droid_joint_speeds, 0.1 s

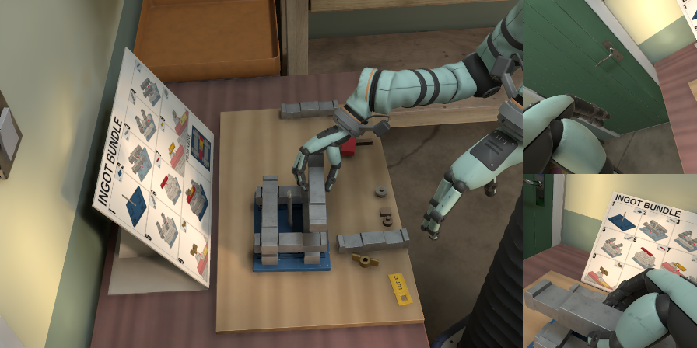R joints -2 22 10 115 43 -73 64, 451 -345 143, 35 40 -85, 83 -56 8, 25, tips 13 21 104, 17 58 105, 3 58 105. L joints 120 35 -94 99 105 -85 118, 469 -36 402, 0 0 -100, -100 0 0, 81, tips 13 10 103, 18 -89 104, 3 -90 105. Torso joints 351. Base. Camera 885 228 962, -33 -59 -74, -84 54 -5

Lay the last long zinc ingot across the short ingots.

[-0.06, -0.08, -0.10, -0.31, -0.20, 0.47, -0.26, 0.88, 0.000, 0.000, 0.000, 0.000, 0.000, 0.000, 0.000, 0.000, 0.000, 0.00, 0.01, 0.00, 0.01, 0.00, 0.00, 0.00, 0.00, 0.000, 0.000, 0.000, 0.000, 0.000, 0.000, 0.000, 0.000, 0.000, 0.000, 0.000, 0.000, 0.00]
